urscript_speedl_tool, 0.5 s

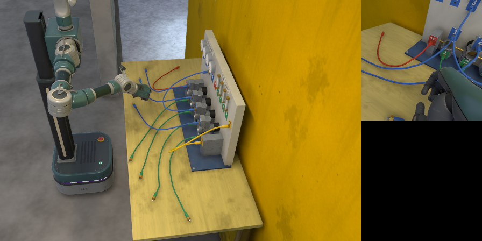R -157 1198 1469, -13 92 38, 95 0 32, 7, tips 17 31 106, 18 63 108, 7 43 74, -10 40 66, -21 39 59. Base. Camera 1295, 3 68 73, 100 -5 0

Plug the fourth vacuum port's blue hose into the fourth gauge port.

speedl(in_tool([-0.016, -0.042, 0.065, 0.15, 0.00, -0.32]), a=5)
rq_move(236)
set_thumb([0.000, 0.000, 0.000])
set_index([0.000, 0.000, 0.000])
set_middle([0.000, 0.000, 0.000])
set_ring([0.000, 0.000, 0.000])
set_little([0.000, 0.000, 0.000])
set_base([0.000, 0.000, 0.000])
